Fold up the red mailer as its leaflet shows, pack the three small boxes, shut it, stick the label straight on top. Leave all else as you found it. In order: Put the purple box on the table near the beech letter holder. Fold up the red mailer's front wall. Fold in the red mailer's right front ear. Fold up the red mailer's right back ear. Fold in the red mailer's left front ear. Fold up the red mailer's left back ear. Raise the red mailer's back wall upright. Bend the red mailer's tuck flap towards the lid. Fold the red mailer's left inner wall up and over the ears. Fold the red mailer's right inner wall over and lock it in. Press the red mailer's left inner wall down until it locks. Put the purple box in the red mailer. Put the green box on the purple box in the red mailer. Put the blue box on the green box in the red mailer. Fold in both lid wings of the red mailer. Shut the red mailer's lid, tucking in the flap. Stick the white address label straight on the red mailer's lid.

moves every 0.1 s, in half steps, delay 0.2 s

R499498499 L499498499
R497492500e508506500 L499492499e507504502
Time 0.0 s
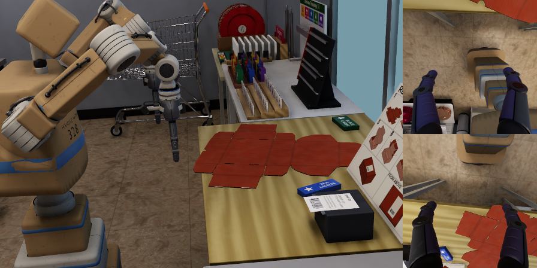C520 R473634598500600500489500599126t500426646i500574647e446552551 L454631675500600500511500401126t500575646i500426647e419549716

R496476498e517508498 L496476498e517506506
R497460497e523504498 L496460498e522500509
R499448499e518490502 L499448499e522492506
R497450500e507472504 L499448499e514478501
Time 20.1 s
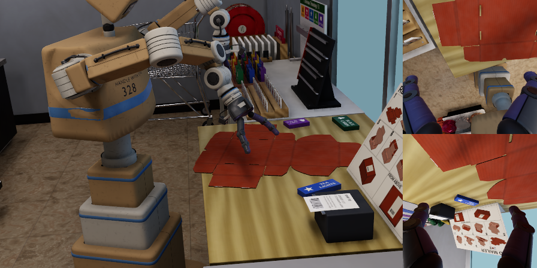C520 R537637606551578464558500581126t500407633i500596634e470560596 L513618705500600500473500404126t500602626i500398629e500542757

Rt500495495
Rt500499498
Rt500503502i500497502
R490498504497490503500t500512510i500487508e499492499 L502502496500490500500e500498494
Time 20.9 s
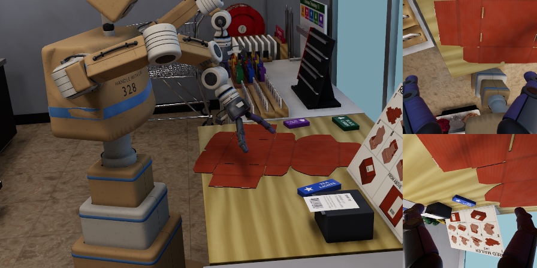C520 R534638609553579469544506590126t500411637i500589637e469556594 L515620704499600499491499400126t500602626i500398629e500541755

R445504540482426522500t500511507i500489507e484490463 L525528474496420501500e511510476
R445504543481424523500t500508504i500489506 L525530474496418501500
R443504545481422523500t500507502i500488503 L525532474496418501500
R443504545479422522500t500507501i500489502 L526530475496418501500
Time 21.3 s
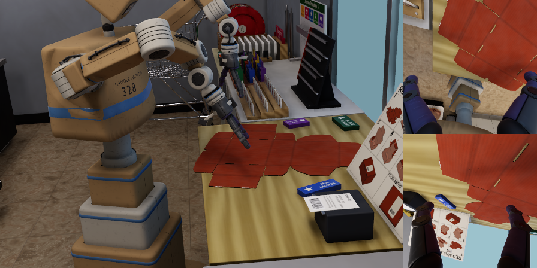C520 R523639618552584486492522597126t500424645i500577645e465553588 L520626698498600497545498411126t500602626i500398629e501542750

R443504545478424518500i500487500 L525530474496418501500
R443504545476424509500t500505500i500488500e494486503 L525530474496416501500
R443504545475424499500t500509500i500488500e495486510 L525530474496418501500
R442504546473424492500t500510500i500488500 L525530474494418500500
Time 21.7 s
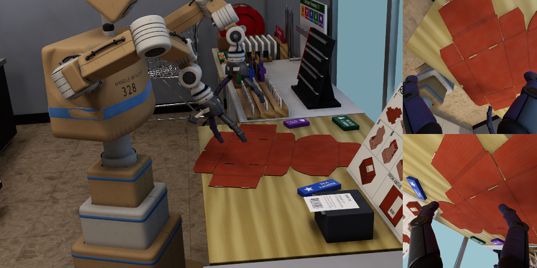C520 R512641628546589499440532573113t500432646i500561647e463550586 L526633693499600493587498452126t500602626i500398629e505550746

R442506546473424489500t500509500i500488500 L525530474496418498500
R442506546473422489500t500507500i500488500 L526528475497418497500
R443506545473422489500t500507500i500488500 L525530474496418496500e505520465
R445504543473426489500t500508500i500488500 L525530474496416496500e503516462
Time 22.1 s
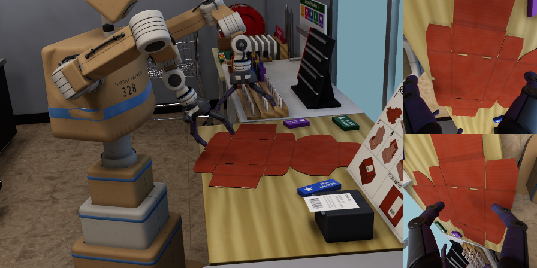C520 R500642638550586509415547524087t500444646i500547646e464548590 L532640687504600492600497508126t500602626i500398629e508557741

R449504539476434489500t500509500i500488500 L525528474496418496500e503524456
R461504531482450492500t500509500i500488500 L526530473496418496500e503532453
R477502519489470497500t500509500i500495500 L524530473496418496500
R488498508496486498500t500508500i500495500 L524530473496420496500
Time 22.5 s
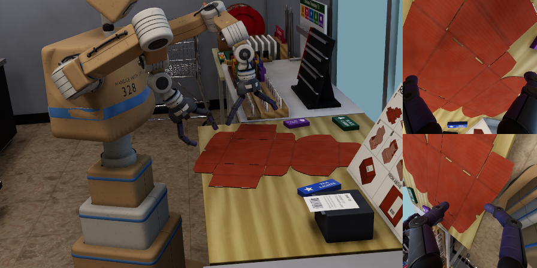C520 R490644646550584518419554476063t500454646i500533647e465548595 L538647682511599494578495563126t500602626i500398629e509561733

Rt500511500 L524528475497422497500e491528440
R497498500t500512500 L519522479497436497500
R497498500500500500500t500505499i500491498 L513514485499456496500
Rt500503500i500499500 L504506493499476496500
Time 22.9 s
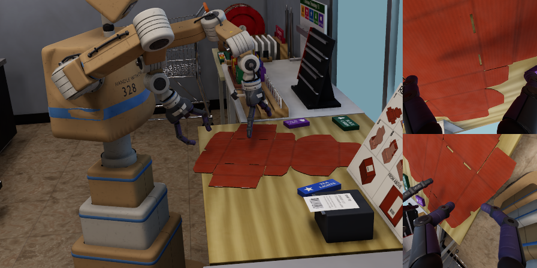C520 R489644647550584520421554470046t500466646i500529647e465548595 L543653677514599499534496594126t500602626i500398629e507567722

Rt500508498i500490498 L501500499499490499500
Rt500503500i500503501
hold
hold
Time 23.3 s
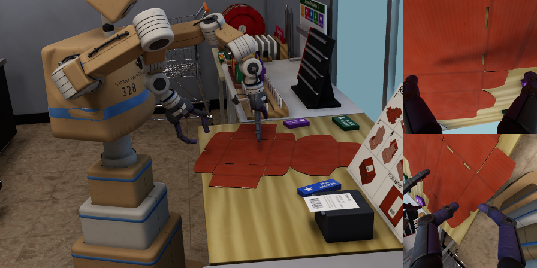C520 R489644647550585520421553469032t500474645i500522646e465548595 L544654676515599500523496597126t500602626i500398629e507569719

hold
L496496501
Ri500501500 L494494503
hold
L496496501
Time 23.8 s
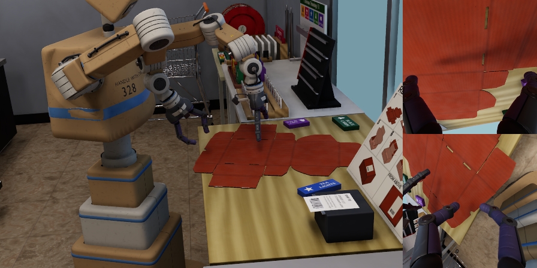C520 R489644647550585520421553469039t500472646i500527647e465548595 L544654676515599500524496597126t500602626i500398629e507569720

hold
hold
R496504501 L497514503
R494514503 L497534503
R493526504 L497552503
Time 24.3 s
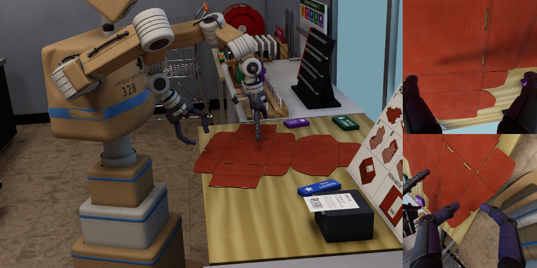C520 R489644647550584520421554469040t500472646i500528647e465548595 L544655676515599500524496597126t500602626i500398629e507569720

R491534503 L499554501
R490540504 L499544501
R487540504e516534515 L497528503
R490530504 L497514503
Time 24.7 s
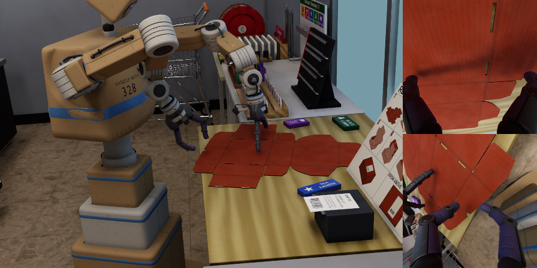C520 R488651647550585519421553469040t500472646i500528647e469555598 L544666676515599500524496597126t500602626i500398629e508576719

R491520503 L497510503
hold
L496506501
Li500502501
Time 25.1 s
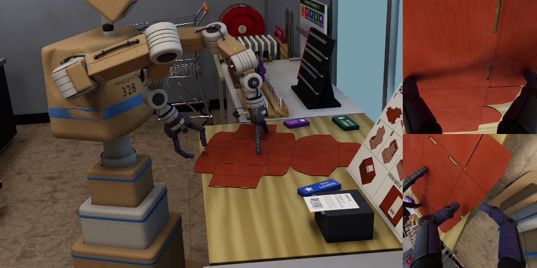C520 R487656648550585519421553469040t500472646i500528647e471559600 L544667676515599498524499597126t500602626i500396627e508577721

Li500502502
R499500501
R497506500 L496506501
R496514501 L494506500i500503502
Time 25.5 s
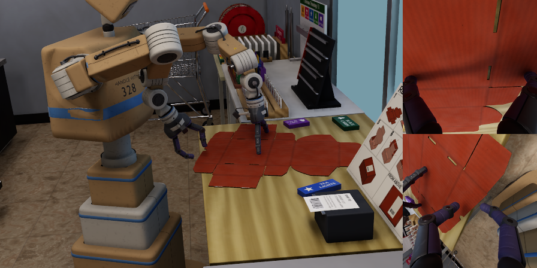C520 R487656648550585519421553469040t500472646i500528647e471559600 L544667676515599497524499597126t500602626i500396627e509578721

R497526500 L494508500i500504503
R503530497 Li500504503
R513520493503504500500
R523500492506508500500 Li500504503
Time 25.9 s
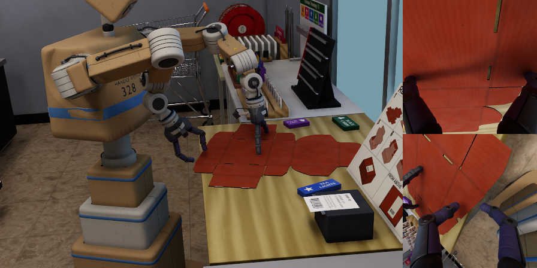C520 R487662648550585519421553469040t500472646i500528647e472564600 L544668676515599497524500597126t500602626i500397628e509578721

R524480491510514502500
R523466487514520503500
R526452484521530505500 Li500504503
R530442480528538504500i500493499
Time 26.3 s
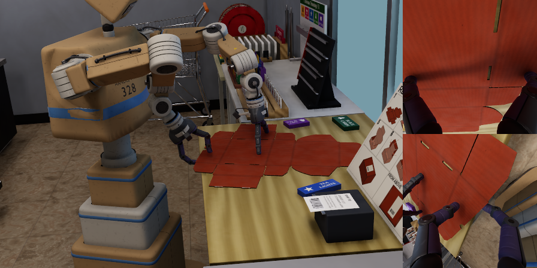C520 R492659646550584520418554481045t500472646i500534647e471564593 L544667676515599497524500597126t500602626i500397628e509578721

R540442476532544505500i500489498 Lt500499500
R552448474534548504500i500485498e470480441 Li500505503
R565462473531546504500i500483498
R572480474528538504500i500481497 Li500505504
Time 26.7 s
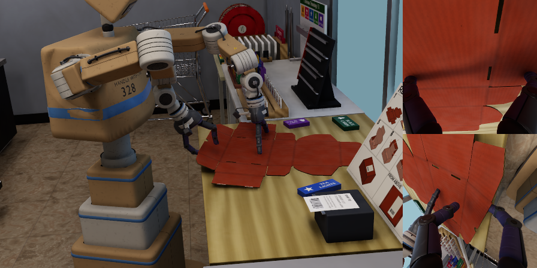C520 R499649641552582523415550517050t500472646i500538647e465559581 L545667676515599497522500598126t500601626i500397628e508578721

R572502477518526502500i500481497
R563520480508514500500i500485498 Lt500501500
R549530485
R533528488i500494500
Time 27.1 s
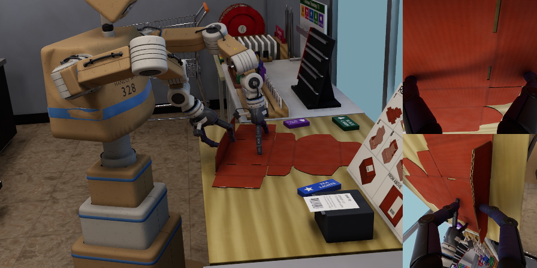C520 R513649637555580524419543540035t500472646i500523645e463563574 L545667676515599497522500598126t500601626i500397628e508578721

R519520494i500497500 Li500506504
R510512496i500499501
Ri500501502
R503504497i500503502
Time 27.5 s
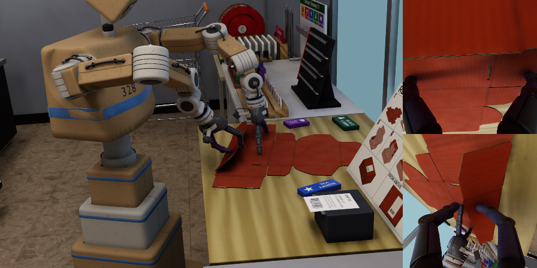C520 R517653636555580524419543540032t500472646i500520644e464568574 L545667675515599497522500598126t500602626i500398629e508578720

R492492500i500504503
R474478505i500505503e497476506
R450464511i500506503e494462508
R429458514500500500500i500506502e491456508 Lt500499500
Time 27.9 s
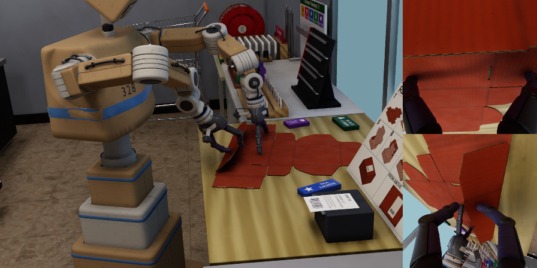C520 R515651636555580524419543540035t500472646i500523646e463565574 L545667675515599496522500597126t500602626i500398629e509578721

R415462514504496507500i500504501e483458497
R405468509506490519500i500502499
R407476500514480536500i500500499
R414480490520474547500
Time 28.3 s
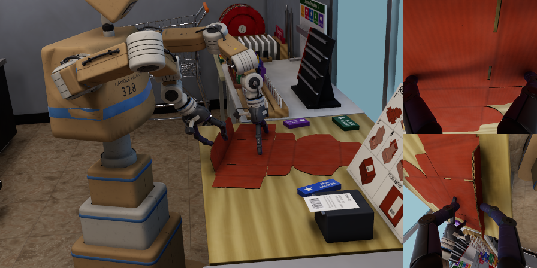C520 R499644638550582527416538539040t500472646i500529648e460557573 L545667675515599496522500597126t500601626i500398629e509578721

R437484491520476545500 Li500504503
R456486494514482533500
R476492501506490519500
hold
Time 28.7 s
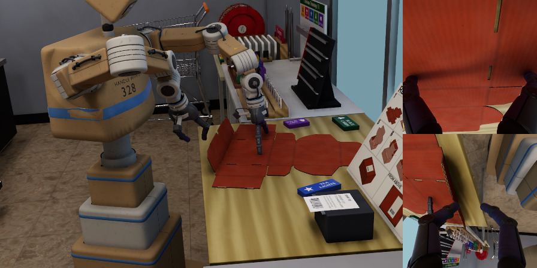C520 R485641636520588543404508528040t500472646i500528647e450558560 L545667675515599497522500597126t500601626i500398628e509578721

R497498503500498503500
hold
hold
Lt500501500
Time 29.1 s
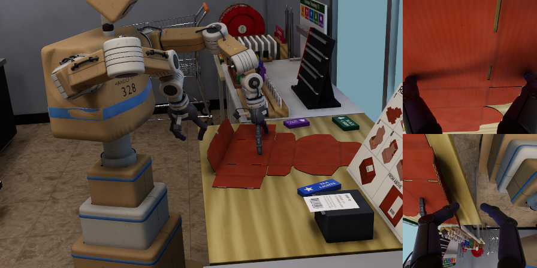C520 R484641636516588544404504526040t500472646i500528647e450558560 L545667675515599497522500597126t500601626i500397628e509578721

hold
hold
R498498504
Li500505504
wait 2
R492504491501496501500t500488500i500511499
R485514481504488502500t500483500i500517499 Lt500500499
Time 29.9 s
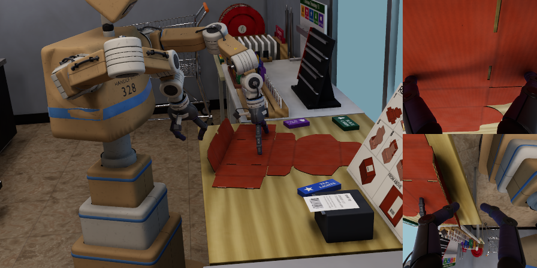C520 R483641637516588544404504526040t500472646i500528647e450558560 L545667675515599497522500597126t500602626i500397628e508578721

R477526467506480503500
R476536457504476504500i500509500
R489544456504478504500e485530481
R510544466503486503500
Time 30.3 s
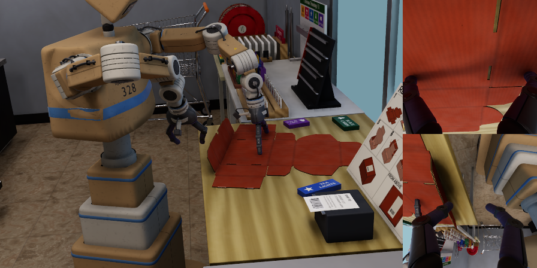C520 R480645632510587548401502516071t500456646i500543646e445564554 L545667675515599497522500597126t500601627i500397628e508578721

R535532479501492501500 Li500506505
R555516492
R569502507
R570494519 Li500507505
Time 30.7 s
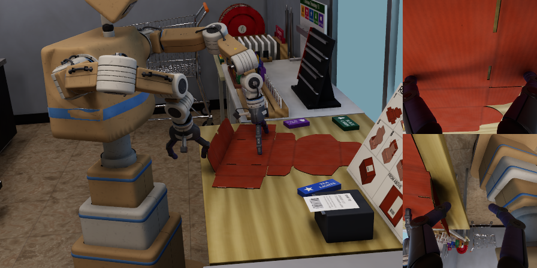C520 R484653625503586550400500507073t500455646i500545647e447568554 L545667675515599497522500597126t500601627i500397628e509578721

R564494536
R555496553t500499500
R537502566
R519508573t500497501 Lt500502499
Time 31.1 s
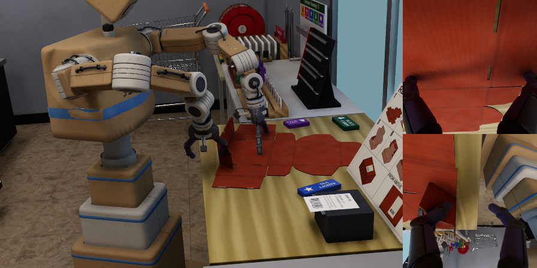C520 R498653630503586550400499507072t500457646i500545647e457569563 L545667675515599497522500597126t500601627i500398628e509578721

R496514566t500497501
R481516559e522510529 Lt500502499
R470516544 Lt500501499
R468514533
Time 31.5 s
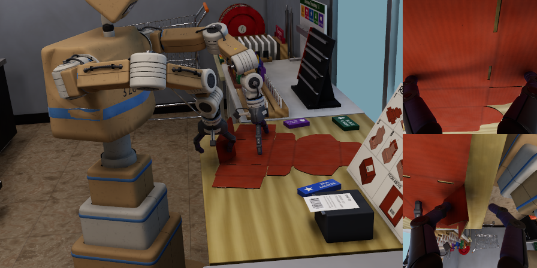C520 R501655643503587550400500507075t500454647i500545647e463571572 L545667675515599497522500597126t500602626i500398629e509578721

R477510519 Lt500500499
R485506511t500501499
hold
R498500504t500502500
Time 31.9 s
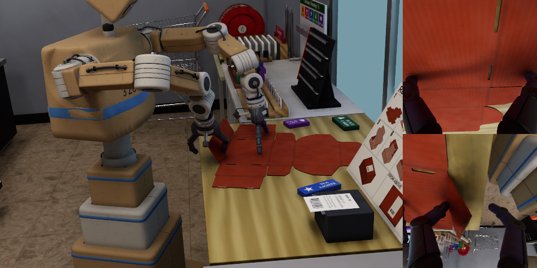C520 R496658649504587550400500508076t500452646i500545647e464572573 L545667675515599497522500597126t500601626i500398629e509578721

R507492493
R516484482
R525476463
R523472446
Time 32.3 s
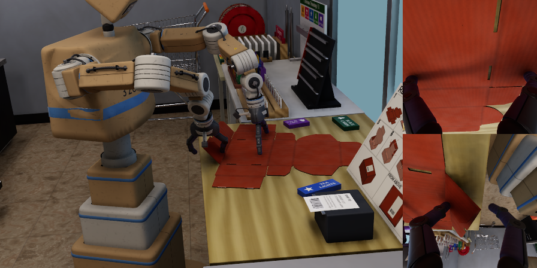C520 R497657648504586550400500507074t500454646i500545647e464572572 L545667675515599497522500597126t500601627i500398629e509578721

R512474434 Lt500502498
R498478431500502500500
R498482433504514504500
R506486442510526510500
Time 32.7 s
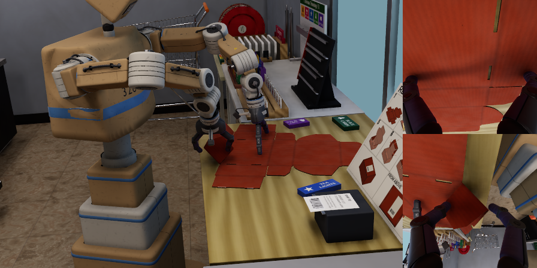C520 R501653636504586550400500507074t500454646i500545647e458568565 L545667675515599497522500597126t500601627i500398629e509578721

R526488451518544519500
R544488462523560525500 Li500505504
R555486468526568528500e485528481 Lt500502497
R558486468529572528500
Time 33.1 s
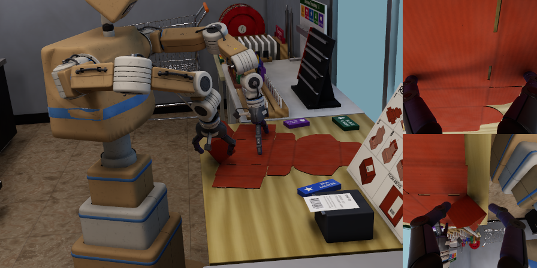C520 R504650625508582557405489530074t500455646i500545647e452572557 L545667675515599497522500597126t500601627i500398629e509578721

R558488468529572528500
R558490471530570529500
R557496477532568528500 Lt500504496
R557502479532568528500 Li500507505
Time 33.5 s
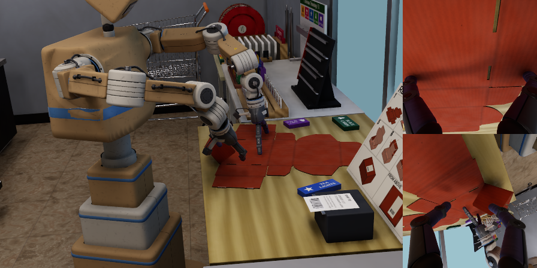C520 R517647618524573564436462567074t500455646i500545647e449579554 L545667675515599497522499597126t500600627i500397628e508578721

R557508482532568528500
R559508484534568528500 Lt500504496
R559510484534568528500 Lt500505496
R559508484533568529500 Lt500505495
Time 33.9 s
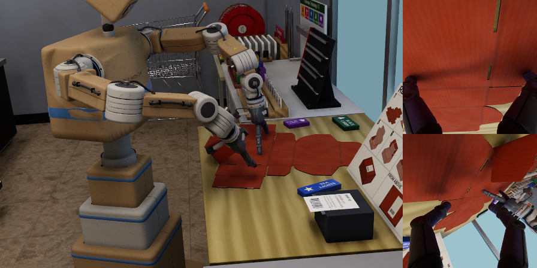C520 R530648613541564565483436575074t500455646i500545647e448588553 L545667675515599497522500597126t500600627i500398628e509578721

R557508485532568528500e512528516
R556508486530566527500e516524520
R543504490525552521500e515518519
R527502494518534513500 L493510507
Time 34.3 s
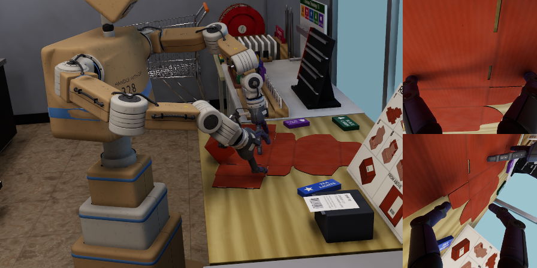C520 R543651609557560556530421554074t500455646i500545647e450594556 L545667675515599497522500597126t500601627i500398629e509578721

R513500496508518506500 Lt500505495
hold
R498496504
Lt500505494
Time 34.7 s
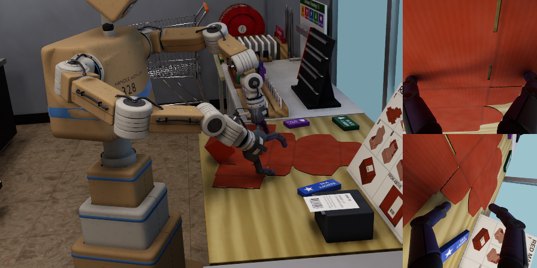C520 R548652607563560549547420537074t500455646i500545647e451596558 L545667675515599497523500597126t500601627i500398629e509577721

R498496504500500500500
hold
R499498501t500510500i500488500
R497502500
R497508500t500511500i500488500
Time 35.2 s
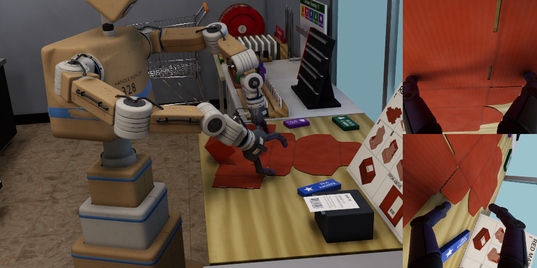C520 R548652607563560549548420537073t500455646i500545647e451596558 L545667675515599497523500597126t500601627i500398629e509578721

R497514500t500501500i500498500 Li500505504
R496518501t500510498i500486497 Lt500506494
R494518500t500505500i500495500
R496516498t500505500
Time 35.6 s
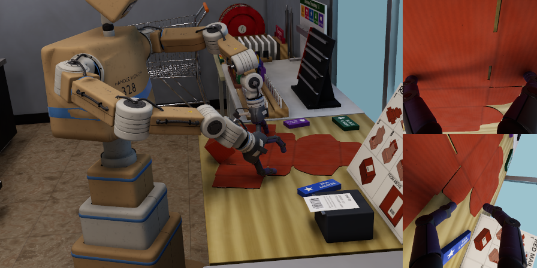C520 R548654607563560549547420537052t500465646i500533647e451598558 L545667675515599497523500597126t500601627i500397628e509578721

R497512500t500509498i500488497 Li500506505
R498508507t500501500i500501500
R501502516
R502498520
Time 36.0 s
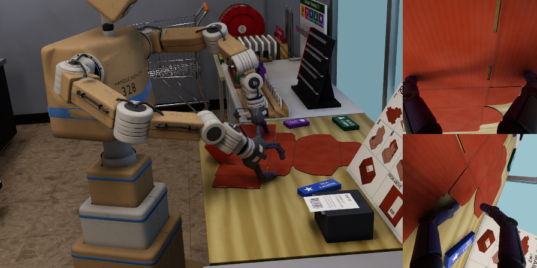C520 R548658607563560549547420537031t500475645i500522645e451600559 L545667675515599497522500597126t500601627i500397628e509578721

R502496526t500498501i500503501 Lt500506493i500507505
R502498528t500498501
R500498527t500499501 Li500507505
R499498525 Lt500506494
